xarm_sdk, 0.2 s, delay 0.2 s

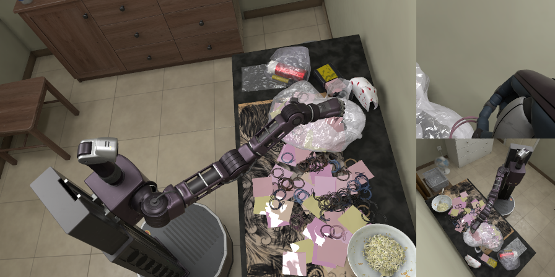R 766 -379 195, 47 -27 -84, 70 -46 54, 0, tips 15 31 91, 16 40 91, 6 37 54, -8 36 48, -18 34 44. Camera 94 -759 1375, 21 49 -84, 69 -69 -23
arm.set_servo_cartesian([765.9, -379.3, 195.0, 147.2, -1.7, 58.0])
arm.set_gripper_position(0)
arm.move_thumb(15.2, 30.8, 90.5)
arm.move_index(16.4, 39.6, 91.2)
arm.move_middle(5.5, 37.4, 54.3)
arm.move_ring(-8.1, 35.9, 48.1)
arm.move_little(-17.8, 34.3, 44.0)

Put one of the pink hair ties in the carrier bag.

arm.set_servo_cartesian([772.8, -376.6, 116.5, 149.5, -1.6, 58.0])
arm.move_thumb(15.4, 35.1, 88.5)
arm.move_index(17.8, 35.3, 88.1)
arm.move_middle(5.4, 37.6, 53.8)
arm.move_ring(-8.1, 36.0, 48.1)
arm.move_little(-18.4, 34.2, 44.2)
